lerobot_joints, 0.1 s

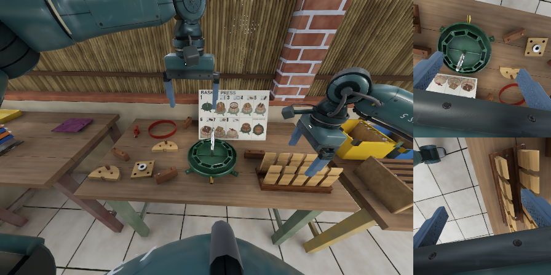R joints 83 56 -70 112 -88 104 -35, 420 -248 266, 0 1 -100, 100 0 0, 110. L joints 121 22 -99 82 118 -97 59, 473 80 396, 0 0 -100, 0 100 0, 110. Torso joints 436. Base. Camera 113 7 574, 76 7 -64, 9 -100 0
{"right_j1.pos": 83.4, "right_j2.pos": 56.1, "right_j3.pos": -69.9, "right_j4.pos": 111.5, "right_j5.pos": -87.8, "right_j6.pos": 104.3, "right_j7.pos": -35.2, "right_grip.pos": 100, "left_j1.pos": 120.7, "left_j2.pos": 21.8, "left_j3.pos": -99.4, "left_j4.pos": 81.5, "left_j5.pos": 117.7, "left_j6.pos": -96.6, "left_j7.pos": 59.0, "left_grip.pos": 100, "t1.pos": 436.1, "forward.pos": 0.0, "left.pos": 0.0, "turn_left.pos": 0.0}

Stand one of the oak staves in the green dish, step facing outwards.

{"right_j1.pos": 83.4, "right_j2.pos": 56.2, "right_j3.pos": -69.8, "right_j4.pos": 111.8, "right_j5.pos": -87.7, "right_j6.pos": 104.3, "right_j7.pos": -35.0, "right_grip.pos": 100, "left_j1.pos": 120.9, "left_j2.pos": 21.9, "left_j3.pos": -99.4, "left_j4.pos": 81.8, "left_j5.pos": 117.8, "left_j6.pos": -96.6, "left_j7.pos": 59.2, "left_grip.pos": 100, "t1.pos": 436.1, "forward.pos": 53.6, "left.pos": 2.7, "turn_left.pos": 1.2}
